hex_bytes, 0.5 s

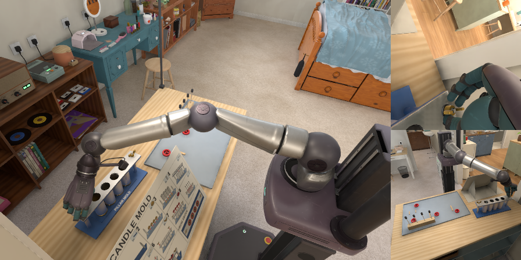R -319 747 358, -36 93 -4, 9 0 -100, 18, tips 15 30 124, 23 63 125, 6 64 126, -10 40 66, -22 39 60. Base. Camera 891, 5 70 72, 100 -8 0

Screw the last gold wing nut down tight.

7F08167FB918A29BE5CED8008008008008008008027F97F4800800800800800800800800800
